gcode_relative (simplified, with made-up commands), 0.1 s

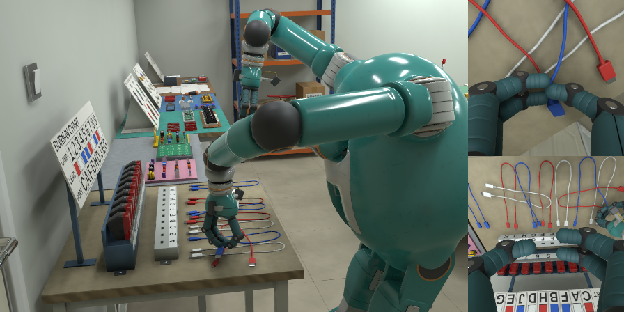R 341 -174 299, 18 0 -98, 1 100 1, 22, tips 0 -20 129, 12 19 131, -12 19 131. L 434 52 26, 0 0 -100, -68 74 0, 0, tips 0 8 129, 12 -4 130, -12 -4 130. Base. Camera 521 1140 587, -11 -95 -29, -99 12 -4

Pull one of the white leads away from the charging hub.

T1 G91 G1 X0.0 Y0.0 Z0.0 A0.0 B0.0 C0.0 S21.9
T2 G91 G1 X-7.0 Y5.6 Z-2.7 A0.0 B-0.1 C6.7 S0.0
